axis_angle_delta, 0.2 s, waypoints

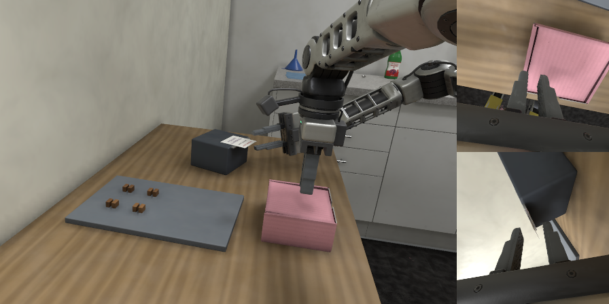R 649 -179 80, 72 67 -18, -26 1 -97, 29. L 455 103 119, 0 0 -100, 28 -96 0, 15. Base. Camera 348 676 374, 38 -86 -35, -90 -43 7

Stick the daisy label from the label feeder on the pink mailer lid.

right position: 0.6 0.6 0.0; rotation: -0.29 0.21 -0.94 0.1
left position: 0.0 0.0 0.0
base: 0.0 0.0 0.0
